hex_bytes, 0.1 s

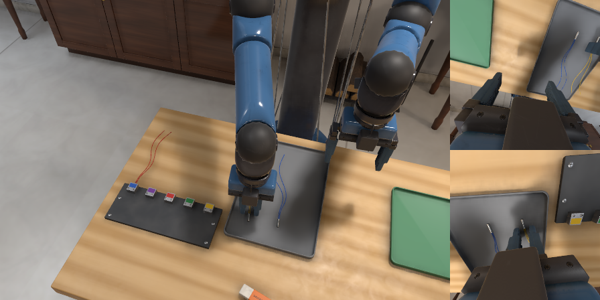R 55 727 441, 0 100 0, -98 0 18, 20. L 270 608 488, 0 100 0, -98 0 21, 94. Camera 743, 0 76 64, 100 0 0

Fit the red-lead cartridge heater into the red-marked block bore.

7FD80879C800800800C99800800800800800800000
